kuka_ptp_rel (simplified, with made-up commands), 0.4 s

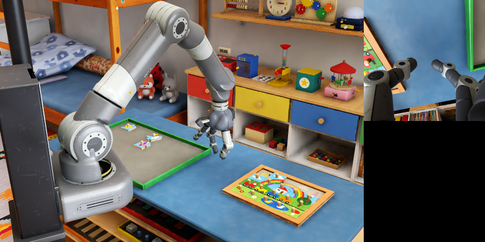R joints -10 40 16 97 -28 51 -75, 592 235 88, 1 0 -100, -7 100 0, 28, tips 0 -27 175, 30 124 157, 0 24 178, -30 122 159. Torso joints 740. Base. Camera -130 -1078 845, 37 84 -39, 91 -40 -2

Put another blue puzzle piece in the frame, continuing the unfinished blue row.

PTP_REL {A1 -8.12, A2 -3.25, A3 3.66, A4 7.01, A5 -2.39, A6 -3.28, A7 2.40}
GRIP(27.5)
